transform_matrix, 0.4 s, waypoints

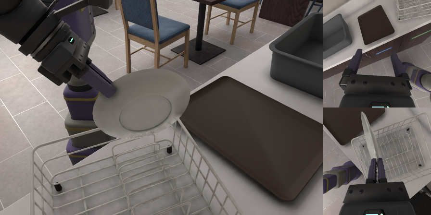R 274 -517 288, 63 3 -78, 17 -98 10, 3. L 309 8 335, 48 -69 -54, -87 -33 -37, 68. Camera 371 -811 507, -3 75 -66, 100 4 -1
right matrix: 0.759 0.168 0.629 0.274 0.194 -0.981 0.029 -0.517 0.622 0.100 -0.777 0.288; gripper: 0.003
left matrix: -0.077 -0.872 0.483 0.309 -0.646 -0.325 -0.690 0.008 0.759 -0.365 -0.539 0.335; gripper: 0.068

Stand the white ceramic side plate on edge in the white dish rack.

right matrix: 0.745 0.245 0.621 0.262 0.286 -0.958 0.035 -0.527 0.603 0.151 -0.783 0.284; gripper: 0.000
left matrix: -0.077 -0.872 0.484 0.309 -0.646 -0.326 -0.690 0.008 0.760 -0.366 -0.538 0.334
